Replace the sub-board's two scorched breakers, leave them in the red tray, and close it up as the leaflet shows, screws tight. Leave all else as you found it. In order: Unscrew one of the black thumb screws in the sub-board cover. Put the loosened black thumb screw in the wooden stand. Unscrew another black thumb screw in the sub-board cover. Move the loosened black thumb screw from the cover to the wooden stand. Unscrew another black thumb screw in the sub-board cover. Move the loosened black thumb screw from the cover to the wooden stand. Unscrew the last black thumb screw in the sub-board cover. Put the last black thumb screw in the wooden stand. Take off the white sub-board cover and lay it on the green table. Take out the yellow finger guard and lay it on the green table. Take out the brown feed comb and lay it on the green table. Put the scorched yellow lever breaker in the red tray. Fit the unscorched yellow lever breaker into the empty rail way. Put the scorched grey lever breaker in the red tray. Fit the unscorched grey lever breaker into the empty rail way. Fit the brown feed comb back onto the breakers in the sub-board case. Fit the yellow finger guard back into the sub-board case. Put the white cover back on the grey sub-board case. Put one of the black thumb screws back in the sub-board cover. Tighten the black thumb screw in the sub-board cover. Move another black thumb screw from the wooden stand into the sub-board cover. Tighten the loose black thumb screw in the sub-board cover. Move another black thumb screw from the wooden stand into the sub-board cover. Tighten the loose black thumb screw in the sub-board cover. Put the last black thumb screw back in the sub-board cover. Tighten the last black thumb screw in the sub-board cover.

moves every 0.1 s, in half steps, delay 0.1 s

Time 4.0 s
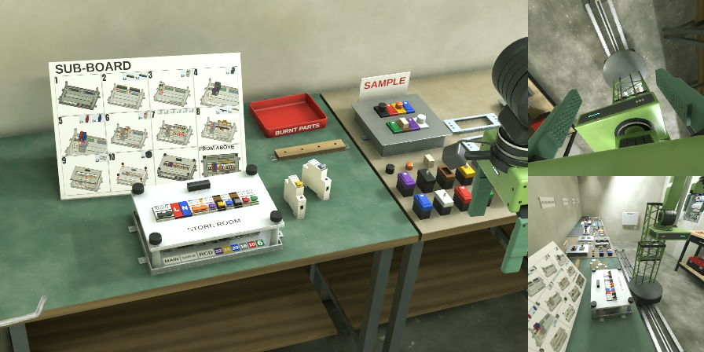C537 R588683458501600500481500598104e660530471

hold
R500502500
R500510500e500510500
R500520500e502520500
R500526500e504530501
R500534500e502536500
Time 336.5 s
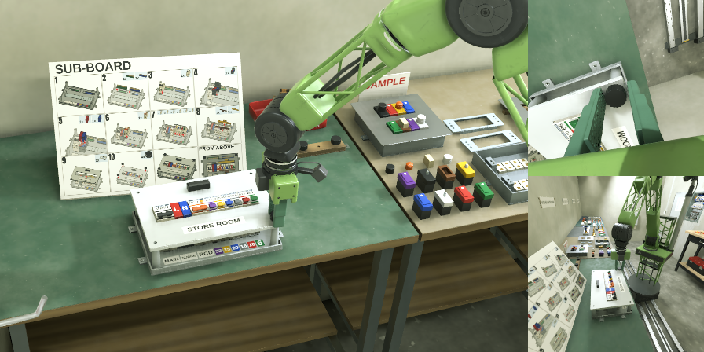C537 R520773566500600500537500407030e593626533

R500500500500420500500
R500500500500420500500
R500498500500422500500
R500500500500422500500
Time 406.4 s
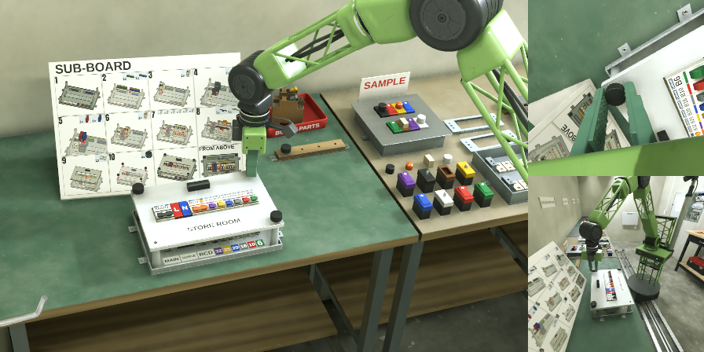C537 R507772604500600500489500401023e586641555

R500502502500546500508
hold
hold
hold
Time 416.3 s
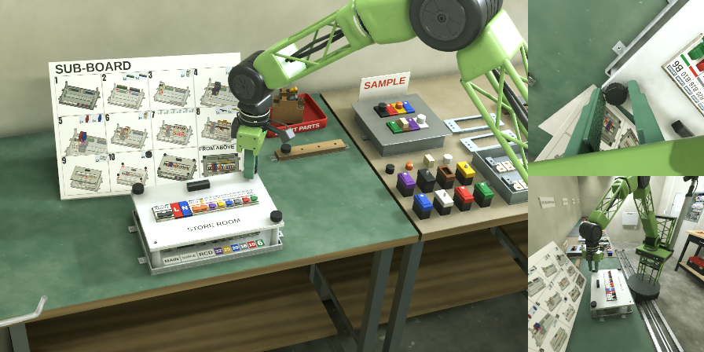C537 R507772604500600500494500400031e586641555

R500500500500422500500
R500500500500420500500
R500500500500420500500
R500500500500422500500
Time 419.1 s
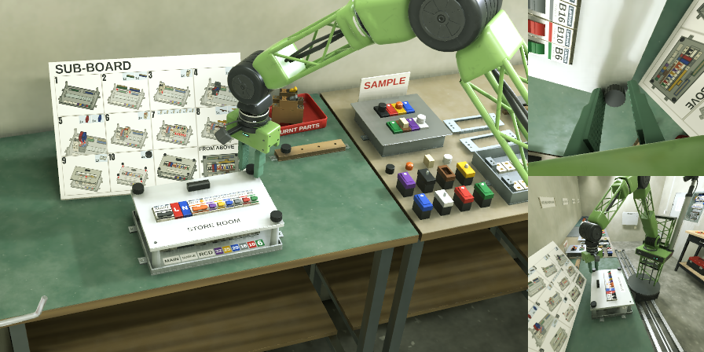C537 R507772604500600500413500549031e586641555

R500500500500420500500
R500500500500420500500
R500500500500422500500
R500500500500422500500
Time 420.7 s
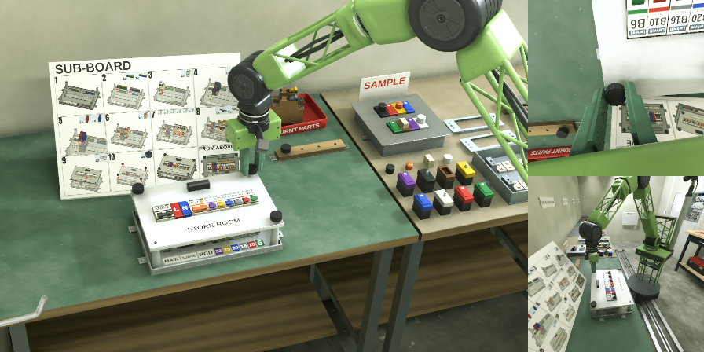C537 R507773605500600500406500466023e586641555

R498500500502580500500
R498498500502578500500
R498498500500578500500
R498498500500580500500
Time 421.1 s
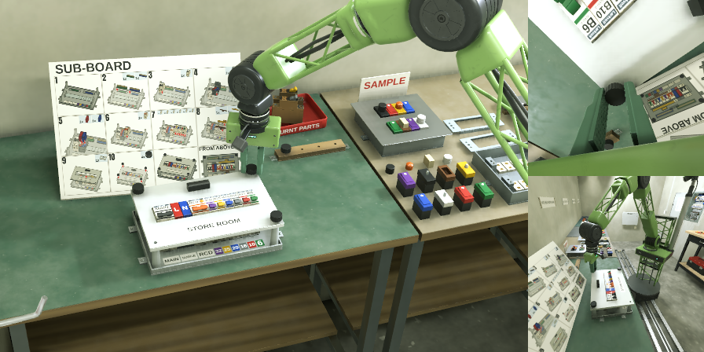C537 R507773605500600500403500525023e586641555

R496500499502580500500
R496498499502578500500
R496498499502578500500
R496498501502580502500
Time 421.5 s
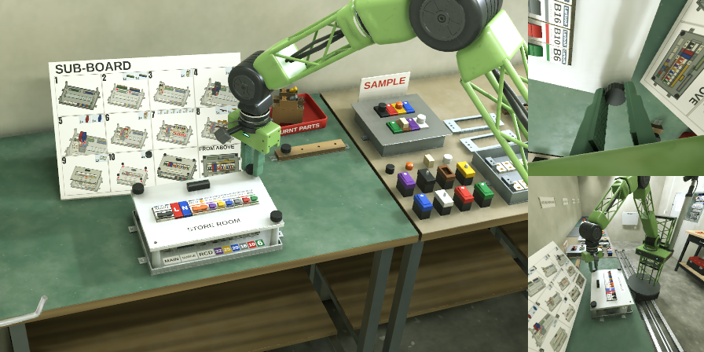C537 R507773605501600500430500571023e586641555

R496498501502580502500
R496500501502578500500
R496500501502578500500
R494498501502578500500
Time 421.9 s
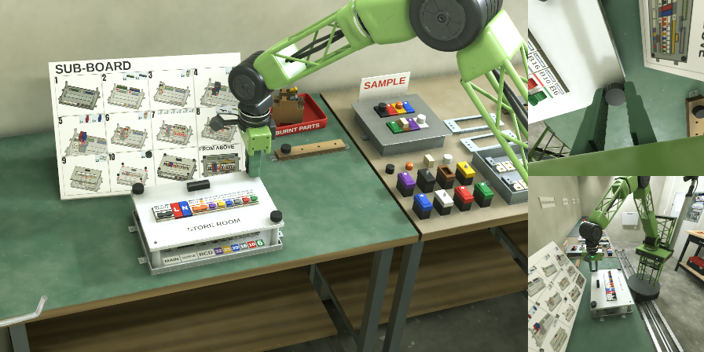C537 R507773604501600500490500600023e586641555

R496498501502580500500
R495498503502580500500
R495500503502578500500
R495500503502578500500
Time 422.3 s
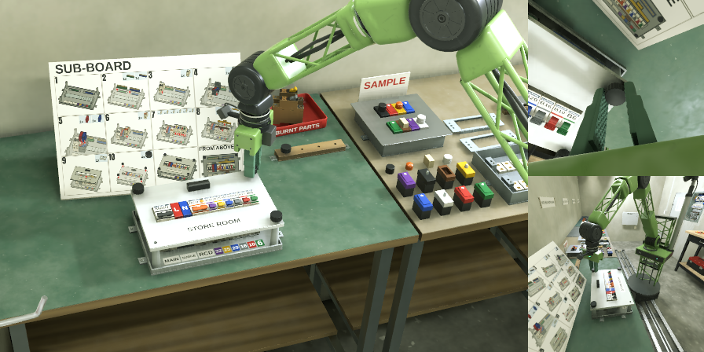C537 R507773604501600499549500587023e586641555

R495498503502580500500
R495498503502580500500
R495498503502578500500
R495500503502578500500
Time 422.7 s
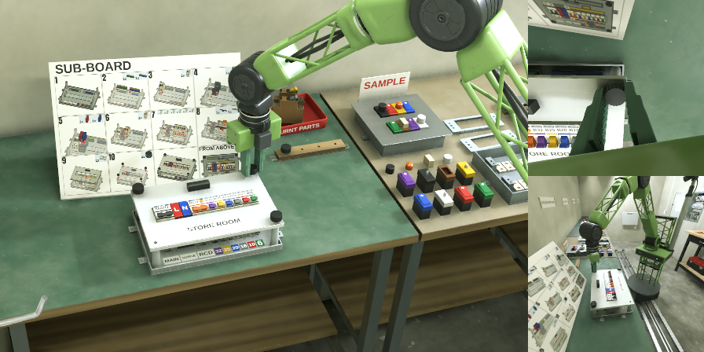C537 R507773604500600499590500543023e586641555

R497500503502578500500
R497500505502578500500
R497498503502580498500
R497498503502580498500
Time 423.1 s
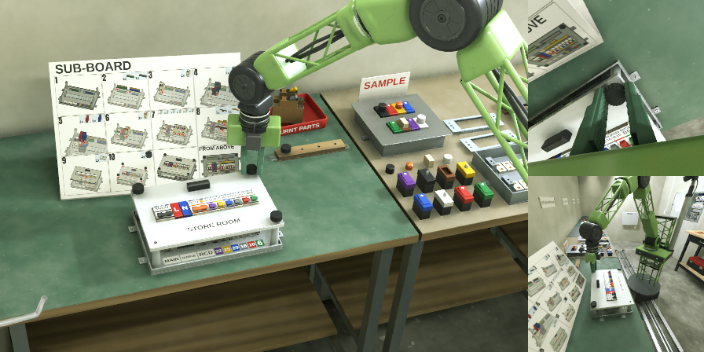C537 R507773604500600499600500492023e586641555

R499498504502578500500
R499500504502578500500
R499500504500580500500
R499498504500580500500
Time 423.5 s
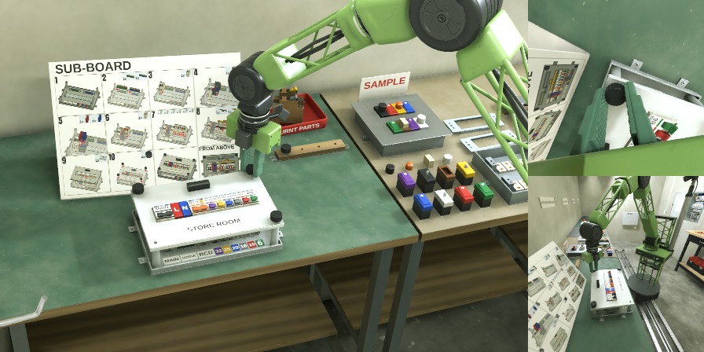C537 R507773604500600499572500431023e586641555

R499498504500578500500
R500498502500578500500
R500500502500580500500
R500500502500580500500
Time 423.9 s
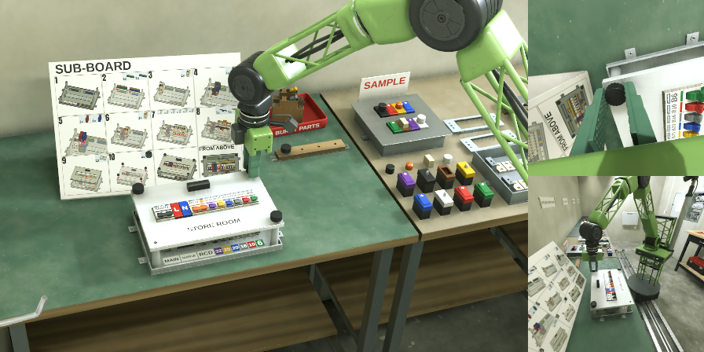C537 R507773604500600500527500404023e586641555

R502498502500578500500
R502498502500572500510
R500498502500546500507
R500500500
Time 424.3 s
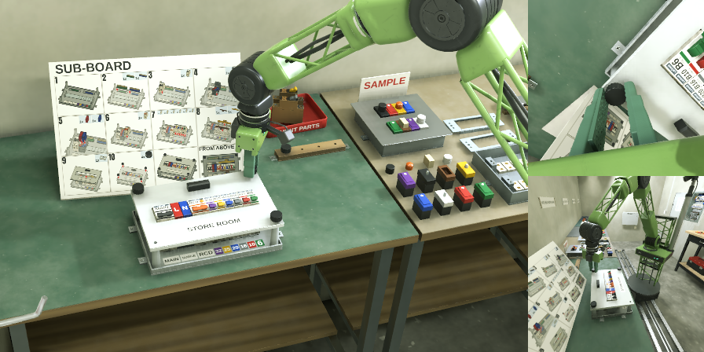C537 R507772605500600500464500407032e586641555

hold
hold
hold
R500500500500466500500
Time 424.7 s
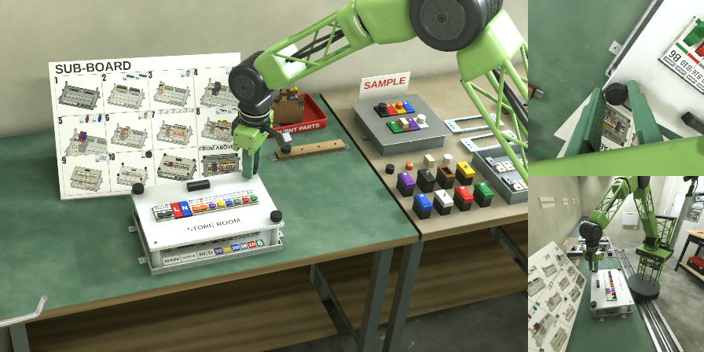C537 R507773604500600500462500408030e586641555

R500500500500432500500
R500500500500422500500
R500500500500422498500
R500500500500422498500
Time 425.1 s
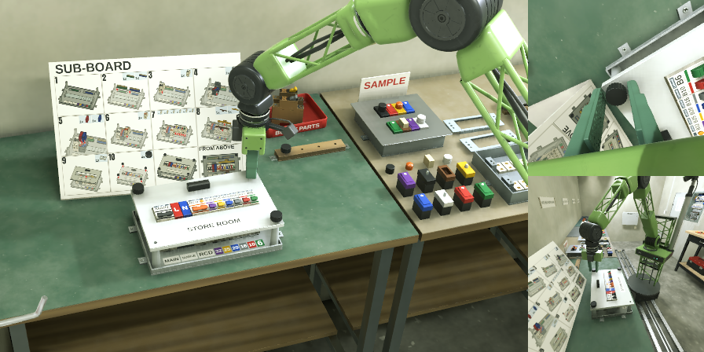C537 R507772604500600500517500401030e586641555

R500500500500420500500
R500500500500420500500
R500500500500422500500
R500500500500422500500
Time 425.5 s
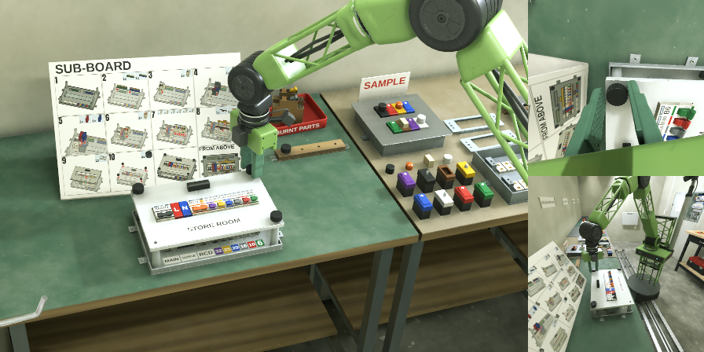C537 R507773604500600500565500424030e586641555

R500500500500420500500
R500500500500420500500
R500500500500422500500
R500500500500422500500
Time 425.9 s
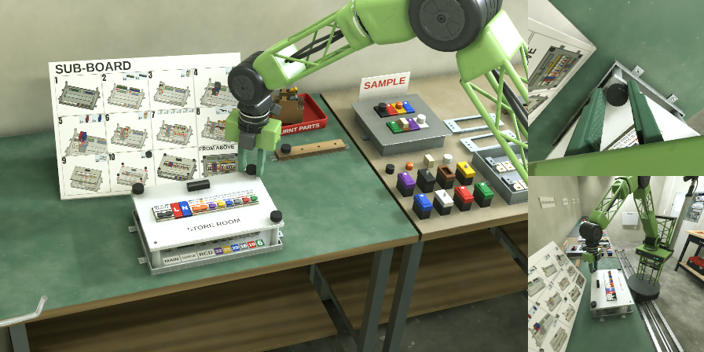C537 R507773604500600500598500482030e586641555

R500500500500422500500
R500500500500422500500
R500500500500420498500
R500500500500420498500
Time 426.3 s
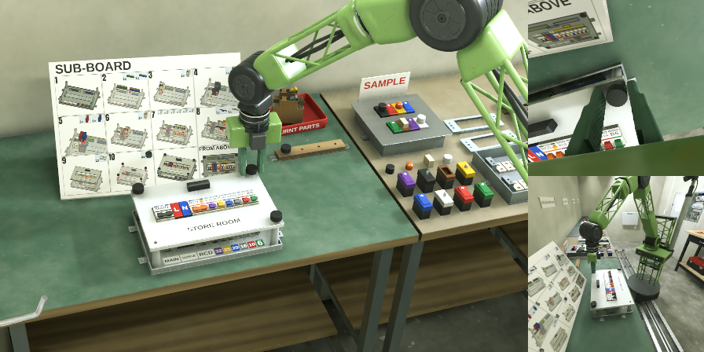C537 R507772604500600500591500541030e586641555

R500500500500422500500
R500500500500422500500
R500500500500422500500
R500500500500422500500
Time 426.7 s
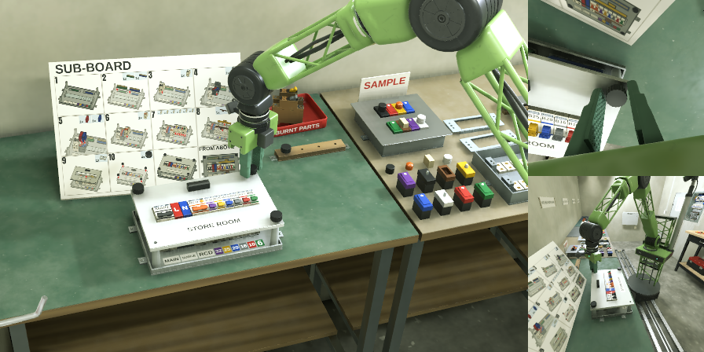C537 R507773604500600500551500586030e586641555

R502500500500420500500
R500500500500420500500
R500500500500422498500
R500500500500422498500
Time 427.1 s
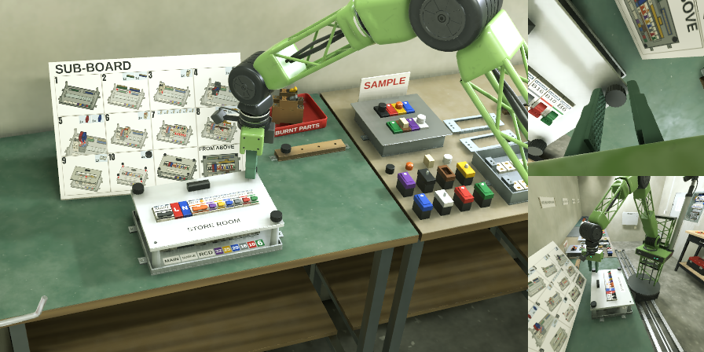C537 R507772604500600500493500600030e586641555

R498502500500422500500
R500500500500422500500
R500498500500420500500
R500500500500420500500
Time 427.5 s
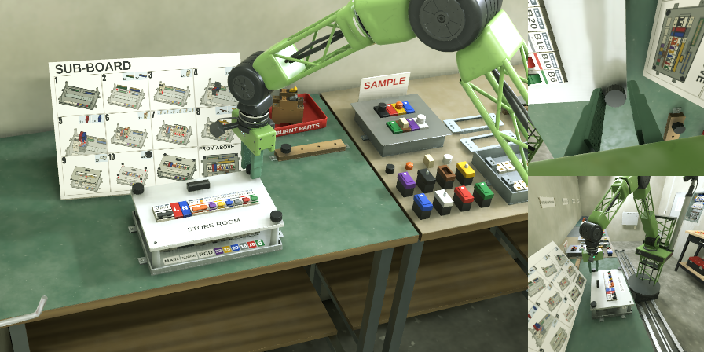C537 R507773604500600500437500578030e586641555

R500500500500422500500
R500500500500422500500
R500500500500420500500
R500500500500420500500
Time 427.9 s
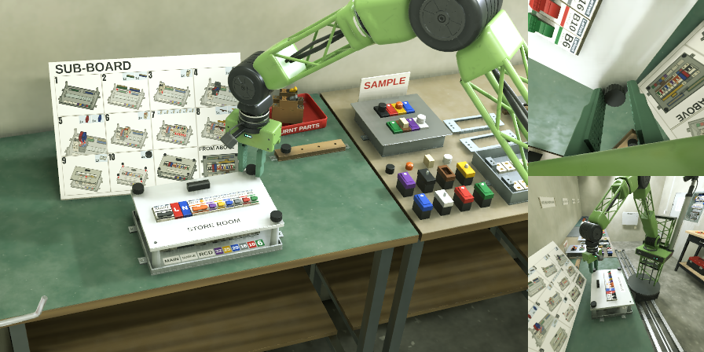C537 R507773604500600500404500527030e586641555

R500500500500422500500
R500500500500422500500
R500500500500422500500
R500500500500422500500
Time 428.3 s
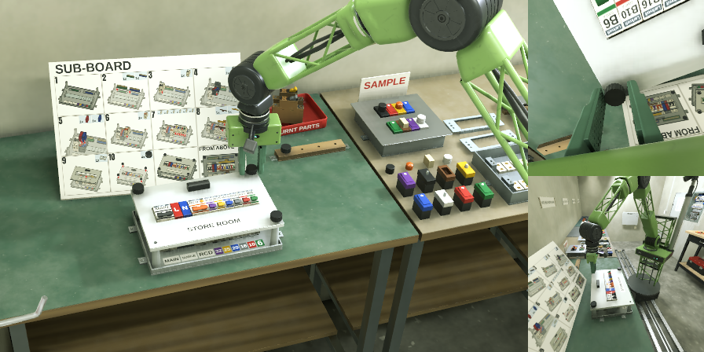C537 R507773604500600500405500468030e586641555

R500500500500420500500
R500500500500426500500
R500500500500456500500
R500500500500486500500
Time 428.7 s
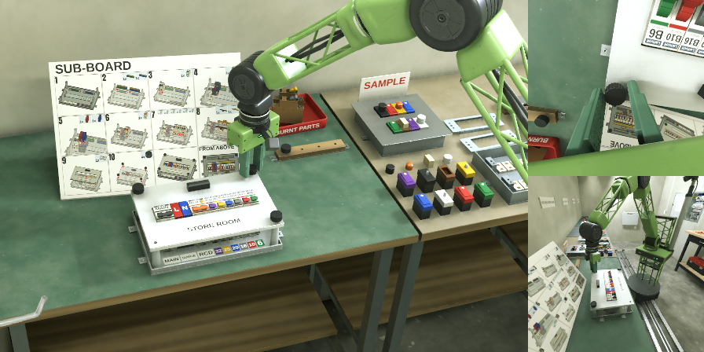C537 R507773604500600500432500426030e586641555

hold
hold
R500500500500534500480
R500500500500568500500
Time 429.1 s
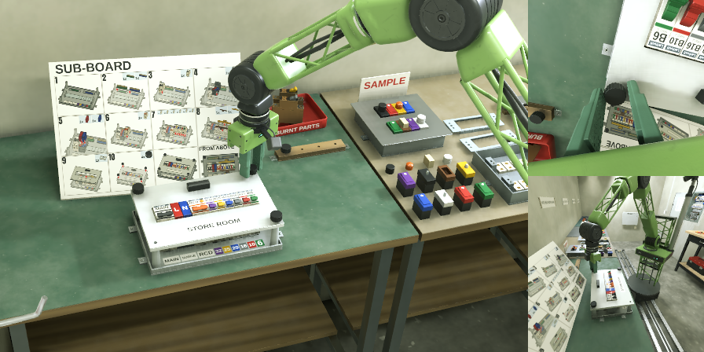C537 R507773604500600500430500428030e586641555

R500500500500578500500
R500500500500578500500
R500500500500580500500
R498500500500580500500
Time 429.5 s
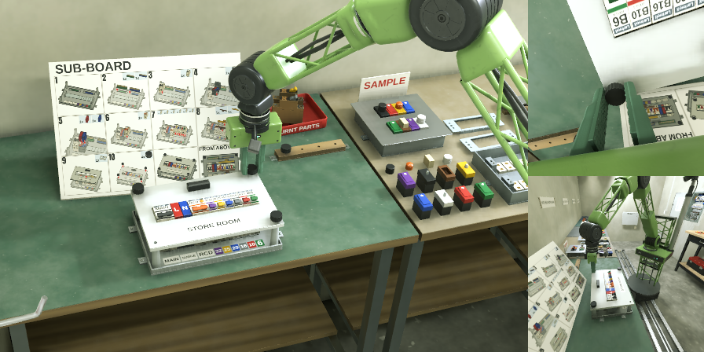C537 R507773605500600500401500488023e586641555

R498500500500578500500
R498500500500578500500
R498500500500580500500
R498500500500580500500
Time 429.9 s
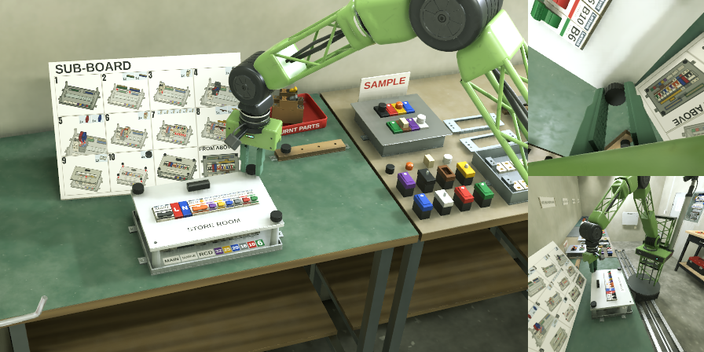C537 R507773605500600500408500540023e586641555

R496500499500578500500
R496500499500578500500
R496500499500580500500
R496500501500580500500
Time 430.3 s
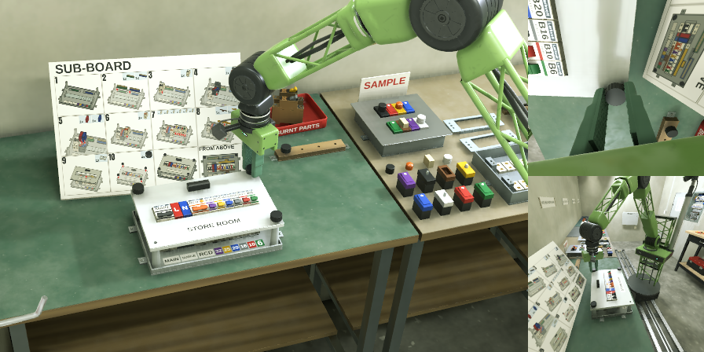C537 R507773604500600500454500589023e586641555

R496500501500578500500
R496500501500578500500
R496500501500580500500
R496500501500580500500
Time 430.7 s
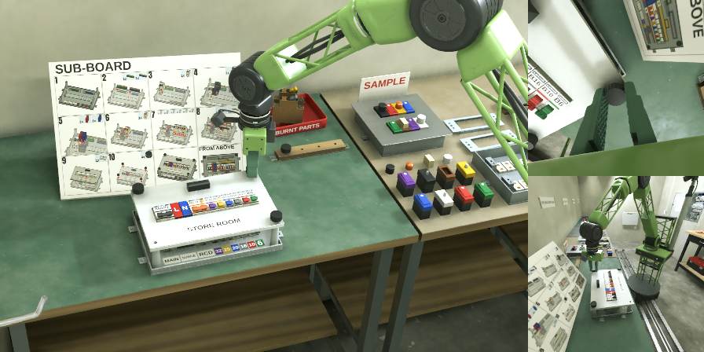C537 R507773604500600500513500599023e586641555

R496500501500578500500
R495500503500578500500
R495500503500580500500
R495500503500580500500
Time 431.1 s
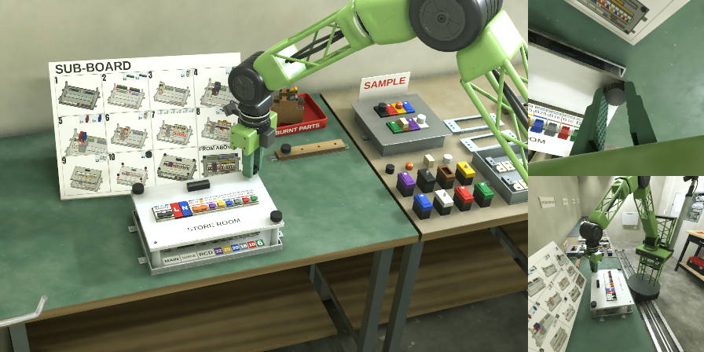C537 R507773604501600500568500574023e585641555

R495500503502578502500
R495500503502578500500
R495500503502580500500
R497500503502580500500
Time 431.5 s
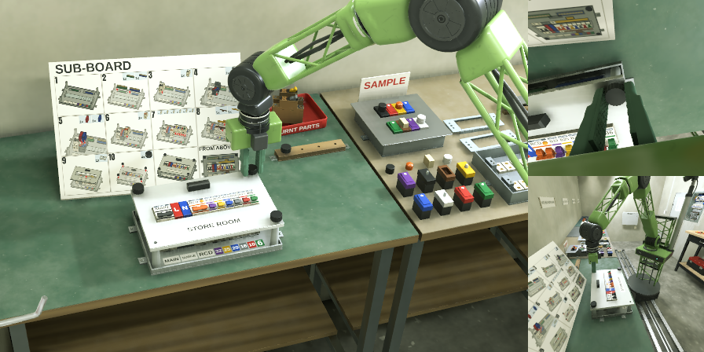C537 R507773604500600499598500521023e585641555

R497500503502578500500
R497500503502578500500
R497500503502578500500
R499500504502580500500
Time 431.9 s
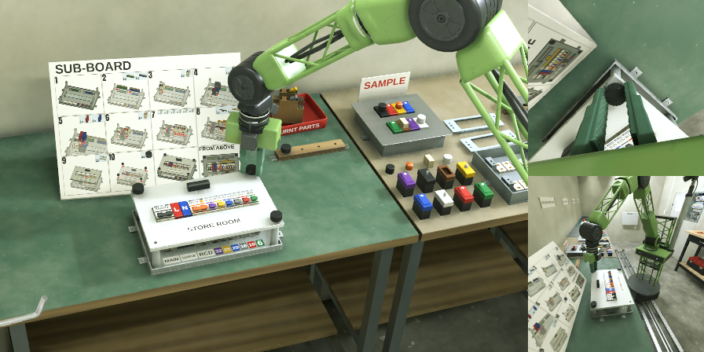C537 R507773604500600499593500462023e585641555

R499500504502580500500
R499500504502578500500
R499500504502578500500
R499500504502580500500
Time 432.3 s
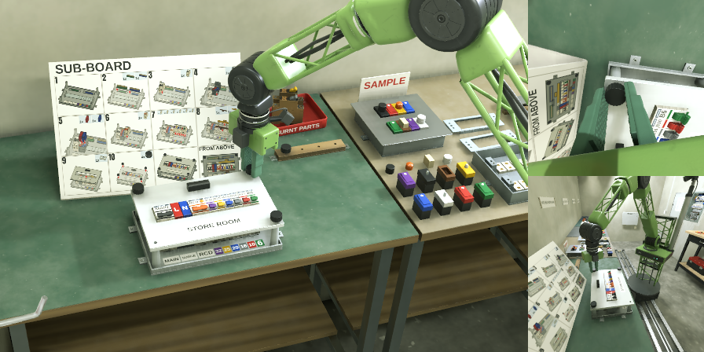C537 R507773604500600499554500416023e586641555

R500500502502580500500
R500500502500578500500
R500500502500578498500
R500500502500580498500
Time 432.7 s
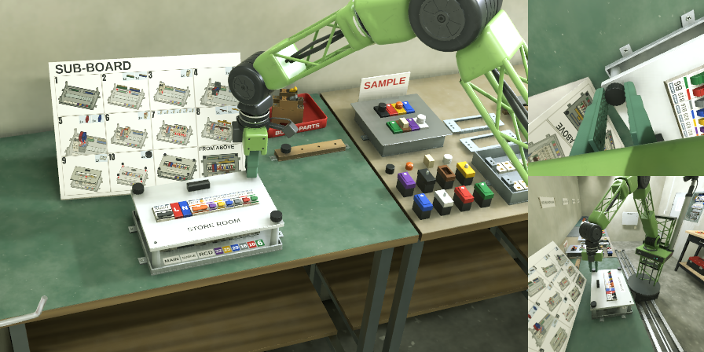C537 R507773604500600500496500400023e586641555

R500500502500574500510
R500500502500544500508
R500500500500514500500
hold
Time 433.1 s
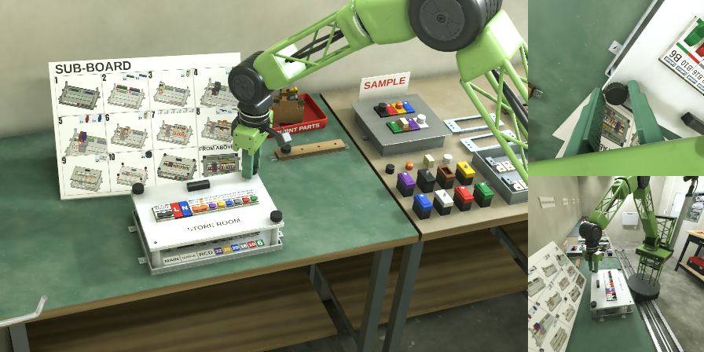C537 R507773604500600500462499408031e586641555

hold
hold
R500500500500466498500
R500500500500432498500
R500500500500422500500
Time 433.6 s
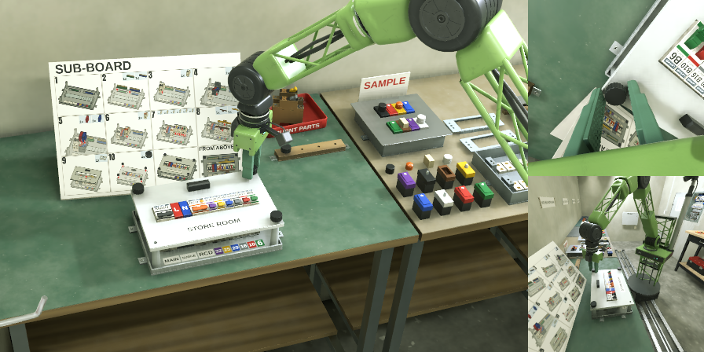C537 R507773604500600500479500402031e585641555

R502498500500422500500
R502500500500422500500
R500500500500422500500
R500500500500422500500
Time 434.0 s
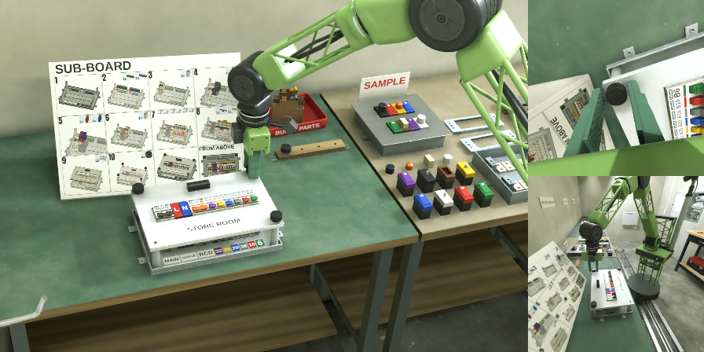C537 R507773604500600500538500408031e585641555

R500500500500420500500
R500500500500420500500
R500500500500422500500
R500500500500422500500
